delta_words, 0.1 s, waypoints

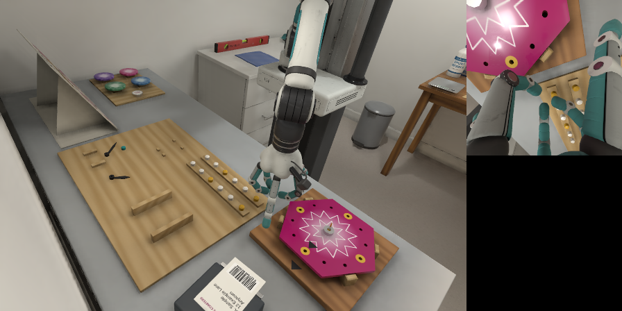R 147 505 520, 0 100 0, -83 0 56, 24, tips 0 -20 133, 111 -36 131, 12 16 133, -12 16 133, -113 -36 129. Base. Camera 1378, 5 60 80, 100 -8 0

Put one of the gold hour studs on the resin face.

R left 10 down 5 away 10 cw 2 open 1t500500500i502499498m500500500r500500500l500500501 B500500500
